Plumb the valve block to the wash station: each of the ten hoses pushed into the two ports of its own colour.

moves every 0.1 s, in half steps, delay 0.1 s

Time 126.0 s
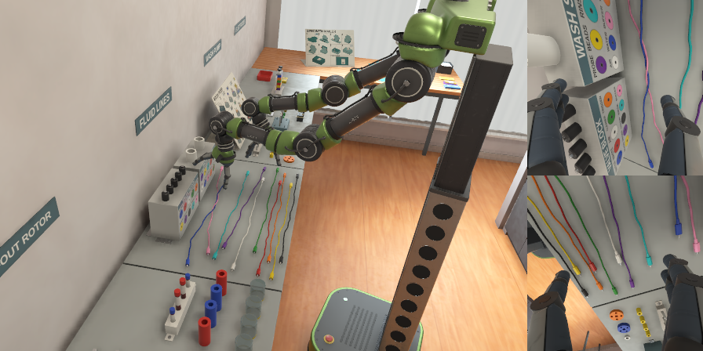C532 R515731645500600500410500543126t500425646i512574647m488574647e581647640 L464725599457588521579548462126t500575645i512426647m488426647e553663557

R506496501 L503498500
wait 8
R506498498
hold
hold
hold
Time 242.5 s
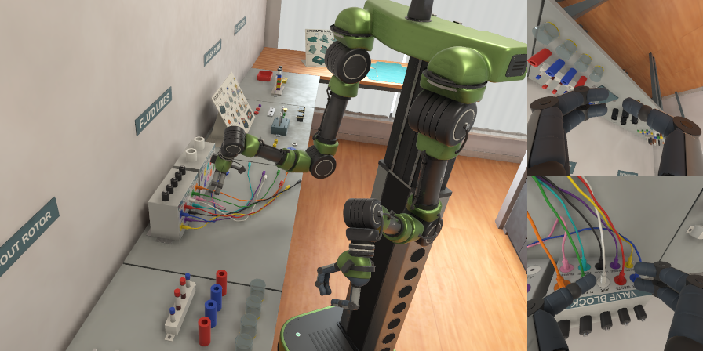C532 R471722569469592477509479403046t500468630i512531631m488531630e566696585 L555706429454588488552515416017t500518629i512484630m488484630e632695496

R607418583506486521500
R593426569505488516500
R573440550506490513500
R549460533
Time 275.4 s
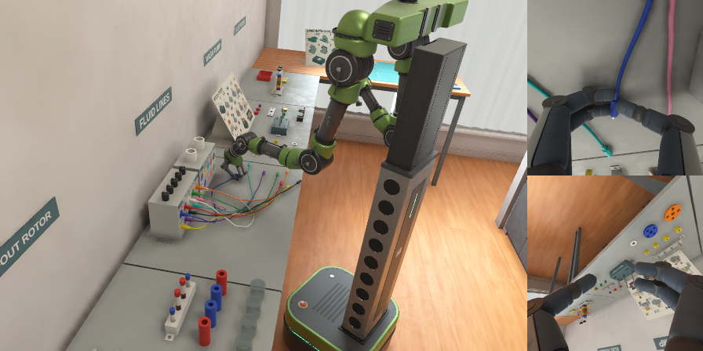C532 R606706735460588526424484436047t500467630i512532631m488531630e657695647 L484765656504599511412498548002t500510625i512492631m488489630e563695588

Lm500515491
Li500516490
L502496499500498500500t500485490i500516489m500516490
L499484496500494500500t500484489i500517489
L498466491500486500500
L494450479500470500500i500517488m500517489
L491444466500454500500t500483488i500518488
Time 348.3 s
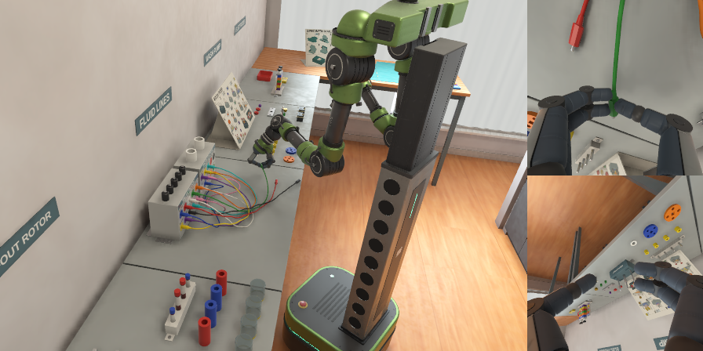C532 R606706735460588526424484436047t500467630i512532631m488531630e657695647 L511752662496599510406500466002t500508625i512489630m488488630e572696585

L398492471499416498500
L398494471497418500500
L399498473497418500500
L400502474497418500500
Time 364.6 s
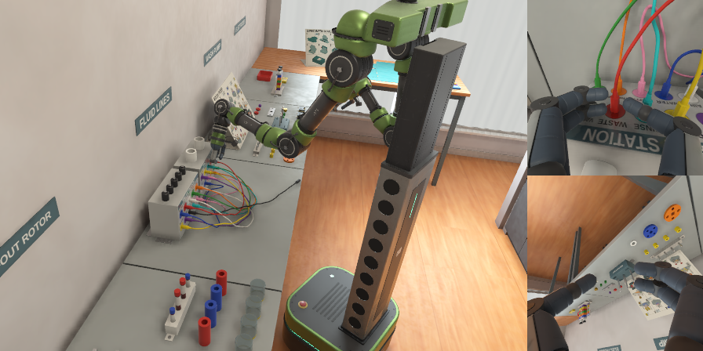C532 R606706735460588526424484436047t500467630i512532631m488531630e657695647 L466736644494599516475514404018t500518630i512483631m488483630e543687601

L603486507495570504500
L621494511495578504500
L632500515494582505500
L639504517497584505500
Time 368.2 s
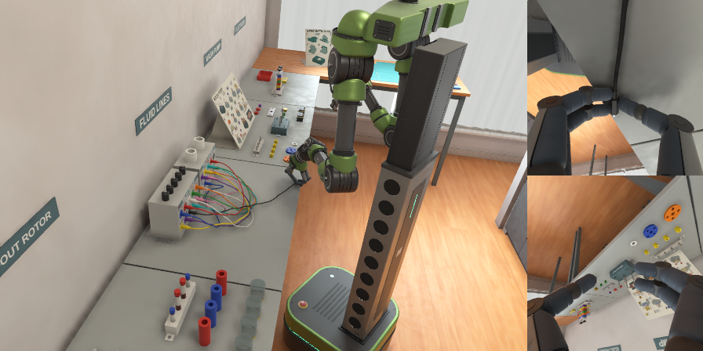C532 R606706735460588526424484436047t500467630i512532631m488531630e657695647 L556765653506599511420498560007t500512629i512488631m488488630e580693553

L500498500t500479482i500518488
L496486498500496500500t500482487
L487468500500492500500m500519489
L467442501499476498500
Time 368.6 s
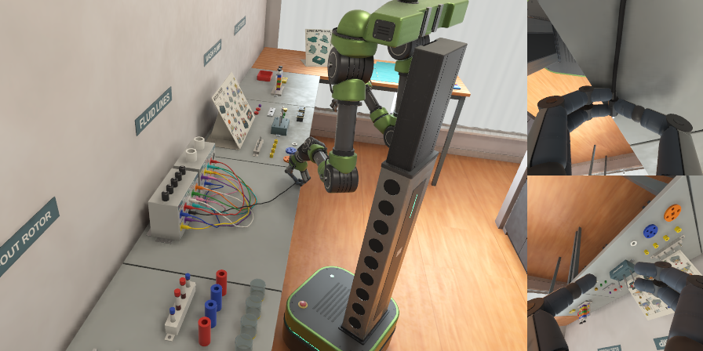C532 R606706735460588526424484436047t500467630i512532631m488531630e657695647 L556764653506599511420498560002t500508625i512488630m488488630e580693553

L443422502498460497500
L417412502499442496500
L400416500498428494500
L389428499496422495500
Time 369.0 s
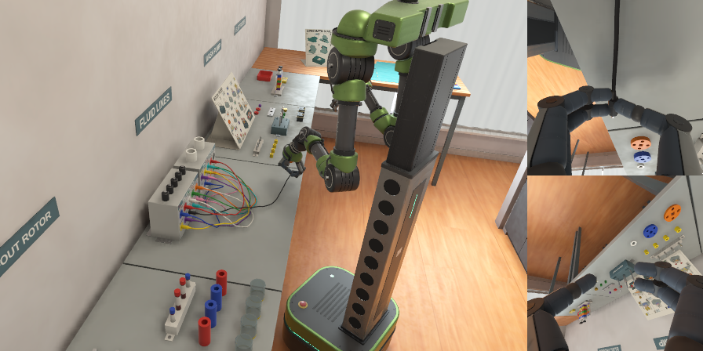C532 R606706735460588526424484436047t500467630i512532631m488531630e657695647 L547753654505599511409500541002t500507625i512488630m488488630e581694556

L385440500496418495500
L385452500496418495500
L383464498498418494500
L383472498499418496500
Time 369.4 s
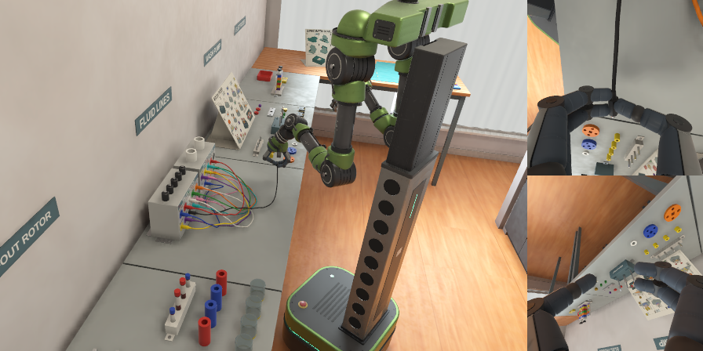C532 R606706735460588526424484436047t500467630i512532631m488531630e657695647 L531744654504599512400504504002t500507625i512488630m488488630e580696568

L383478498501416494500
L381482498501416494500
L381486498501416494500
L382490497501418494500
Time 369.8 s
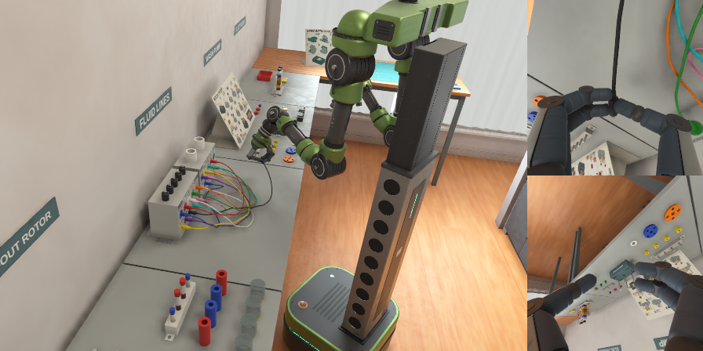C532 R606706735460588526424484436047t500467630i512532631m488531630e657695647 L510741654502599514411508455002t500507625i512488630m488488630e573697582

L385492497502418496500
L388496497502418496500
L391498498503418498500
L399498498503422498500
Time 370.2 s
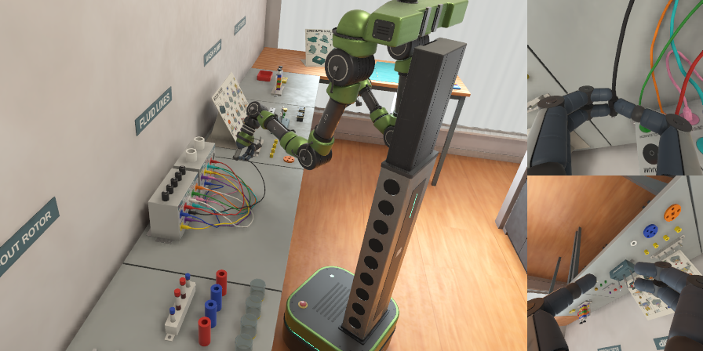C532 R606706735460588526424484436047t500467630i512532631m488531630e657695647 L492740654499599515440511421002t500507625i512488630m488488630e562694594

L410498500503430498500
L424498501504446499500
L441500503504462499500
L461500503503478500500
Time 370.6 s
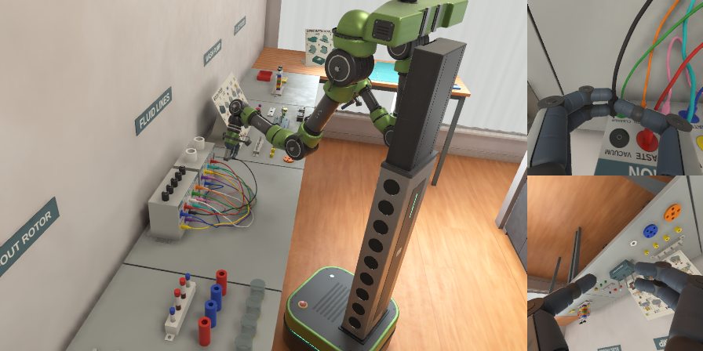C532 R606706735460588526424484436047t500467630i512532631m488531630e657695647 L479740654495599516469513406002t500507625i512488630m488488630e550689603

L480498501500488500500
hold
L499498498
hold
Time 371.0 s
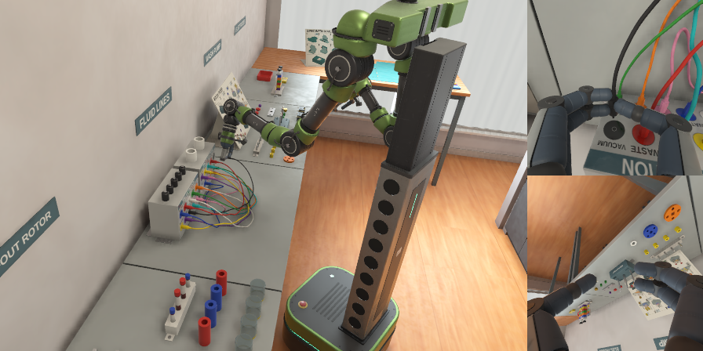C532 R606706735460588526424484436047t500467630i512532631m488531630e657695647 L474740655493599516479514403002t500507625i512488630m488488630e545687605

hold
L486498498
L472498500
L464498500
L466498502
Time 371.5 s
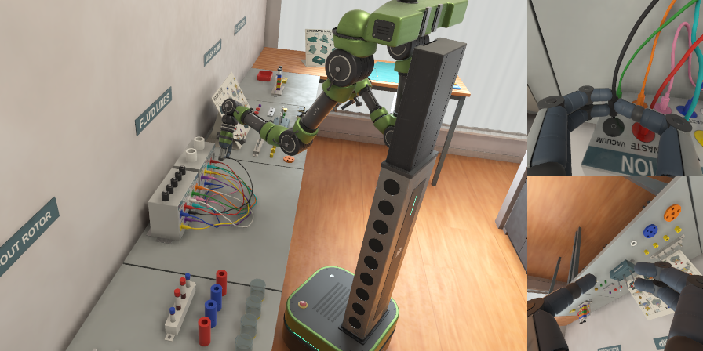C532 R606706735460588526424484436047t500467630i512532631m488531630e657695647 L471740655493599515479514403002t500507625i512488630m488488630e544686606

L471498502
L474498503
L474498503500500497500
L470496504499498496500
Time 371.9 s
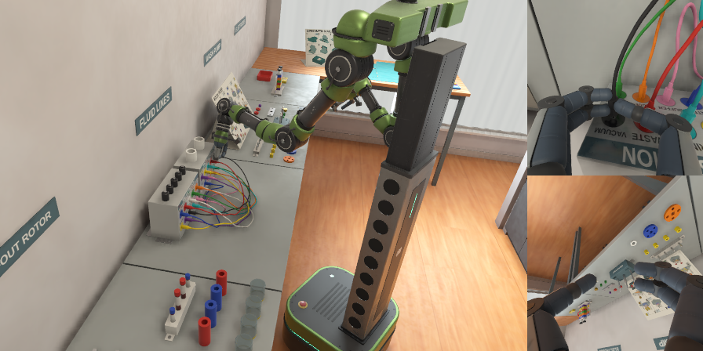C532 R606706735460588526424484436047t500467630i512532631m488531630e657695647 L467740655494599515479514403002t500507625i512488630m488488630e540684608

L464496503499498496500
L461496506500498497500
L463496504
hold
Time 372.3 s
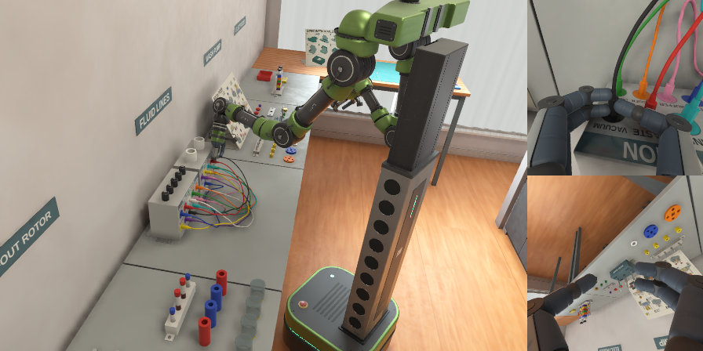C532 R607706735460588526424484437047t500467630i512532631m488531630e657695647 L465740656497599514480514403002t500507625i512488630m488488630e536681610

L481496502
L491496502502498506500
L500496500502500506500
L506496498
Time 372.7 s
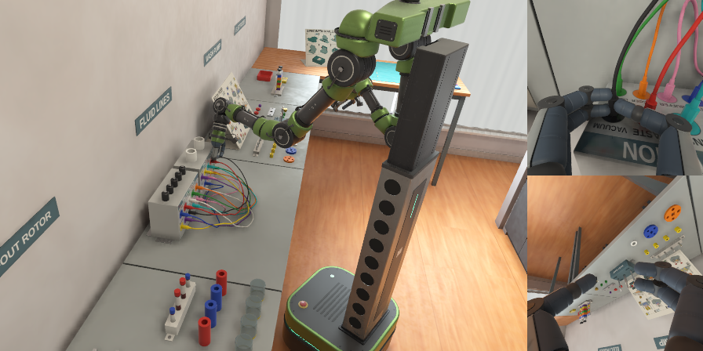C532 R607706735460588526424484436047t500467630i512532631m488531630e657695647 L465740656496599515480514403002t500507625i512488630m488488630e536681610

L506496498
hold
hold
hold
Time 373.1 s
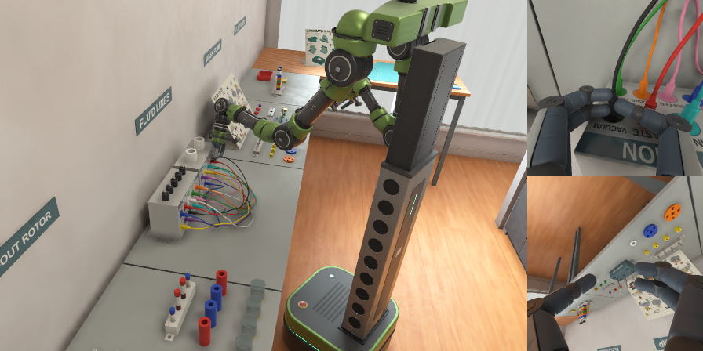C532 R605706735460588526424484436047t500467630i512532631m488531630e657695647 L465740656494599516479514403002t500507625i512488630m488488630e538683609

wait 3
Lt500488492i500513492m500514492
Lt500500499i500503497m500504497
Lt500509504i500496500m500496500
Lt500511504i500495500m500495500
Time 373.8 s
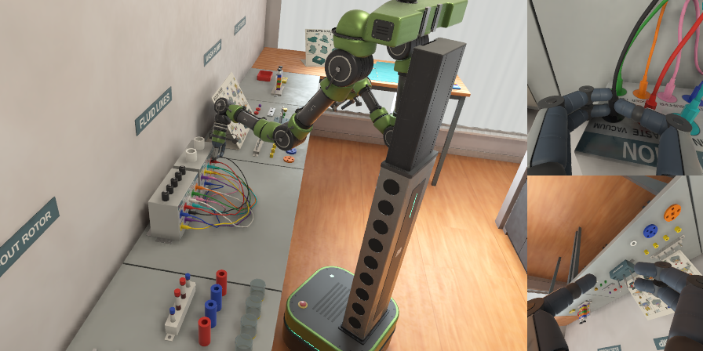C532 R606706735460588526424484436047t500467630i512532631m488531630e657695647 L465740656494599516479514403003t500508625i512488631m488488630e538683609

Lt500510504i500494500m500495500
Lt500505502i500497501
L502500499t500501500i500499500m500499500
L503498498
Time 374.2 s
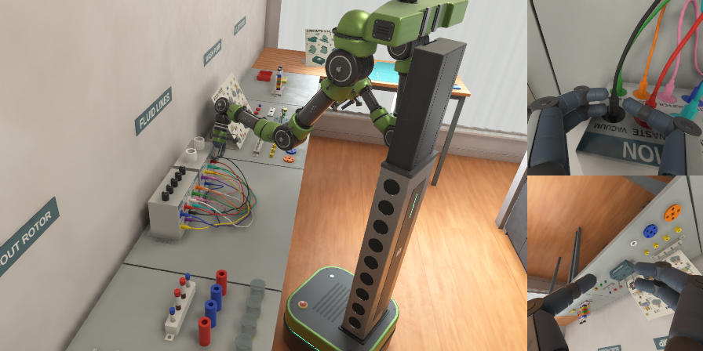C532 R606706735460588526424484436047t500467630i512532631m488531630e658695647 L465740656494599516479514403018t500519630i512483630m488483630e538683609

L509488495502502503500m500501500
L517474489503502508500
L531462468507506512500
L544452440514510517500t500504500i500495500m500495500
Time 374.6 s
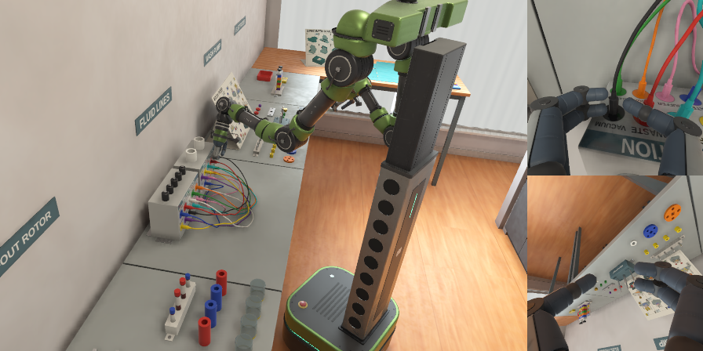C532 R606706735460588526424484436047t500467630i512532631m488531630e657695647 L466739655493598516479514403018t500518629i512483631m488483630e540684608

L558446406516516520500t500513500i500487500m500487500
L565440379519518523500t500514500i500486500m500486500
L571432364516520523500
L576426361513520523500
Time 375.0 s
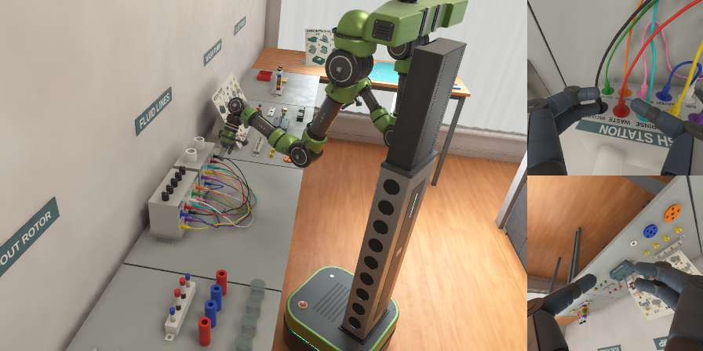C532 R606706735460588526424484436047t500467630i512532631m488531630e657695647 L473731644485596525470519406038t500528629i512473631m488474631e554692595

L580420362509518524500
L582418368506518523500m500499500
L582416378503516523500
L578418392501514520500
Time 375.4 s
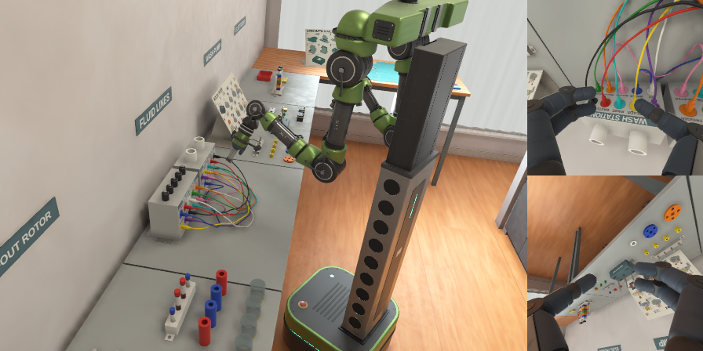C532 R606706735460588526424484436047t500467630i512532631m488531630e657695647 L485719623476591533458521411047t500533629i512468631m488469631e574697579

L565430415498510517500
L550448440497508512500
L531470465
L515486483
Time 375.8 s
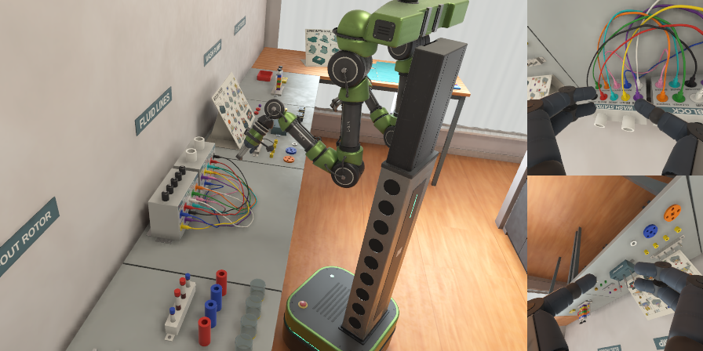C532 R606706735460588526424484436047t500467630i512532631m488531630e657695647 L496707607469588535450516415047t500533629i512468631m488469631e590696571

L505494493
hold
hold
hold
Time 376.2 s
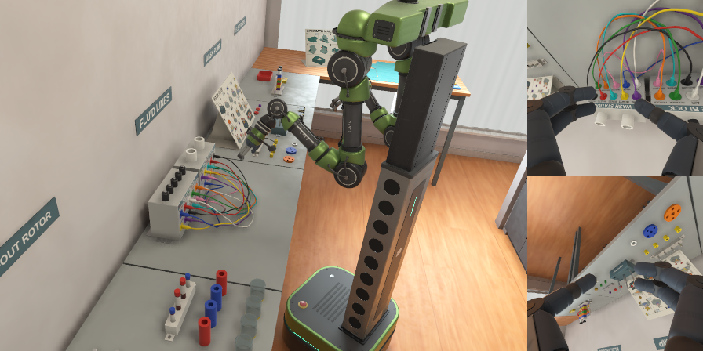C532 R606706735460588526424484436047t500467630i512532631m488531630e657695647 L497706606468588534450515415047t500533629i512468631m488469631e592695570

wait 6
L502500499501500502500
hold
hold
L502498499
hold
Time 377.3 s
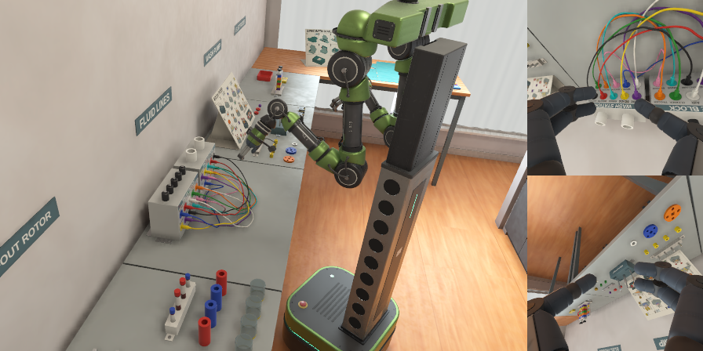C532 R606706735460588526424484436047t500467630i512532631m488531630e657695647 L497706606468588535450515415047t500533629i512468631m488469631e592695570

hold
hold
hold
hold
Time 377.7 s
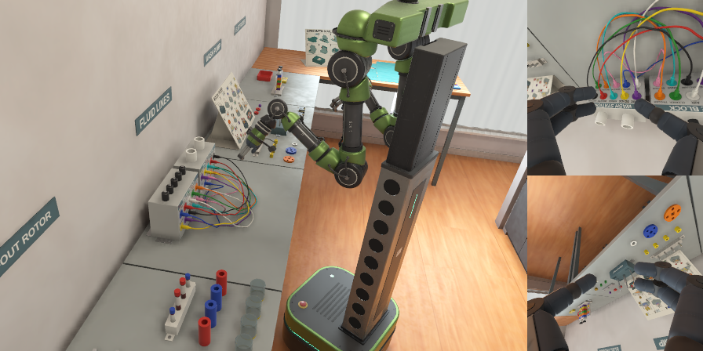C532 R606706735460588526424484436047t500467630i512532631m488531630e657695647 L497706606468588535450515415047t500533629i512468631m488469631e592695570

done
